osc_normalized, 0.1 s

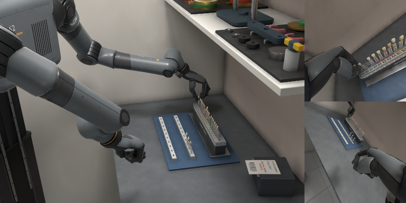R 442 -18 157, 1 0 -100, 46 89 0, 0, tips 36 77 95, 30 110 121, 6 41 65, -13 37 59. L 458 613 106, 4 3 -100, -81 -58 -5, 8, tips 24 -40 123, 24 -54 124, 6 -76 125, -15 -76 121. Base. Camera 890 -783 804, -38 81 -44, 91 41 -4

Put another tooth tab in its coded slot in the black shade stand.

[0.000, 0.000, 0.000, 0.000, 0.000, 0.000, 1.00, 0.000, 0.000, 0.000, 0.000, 0.000, 0.000, 0.000, 0.000, 0.000, 0.000, 0.000, 0.000, 0.000, 0.000, 0.000, 0.000, 0.000, 0.000, 1.00, 0.000, 0.000, 0.000, 0.000, 0.000, 0.000, 0.000, 0.000, 0.000, 0.000, 0.000, 0.000, 0.000, 0.000, 0.000]
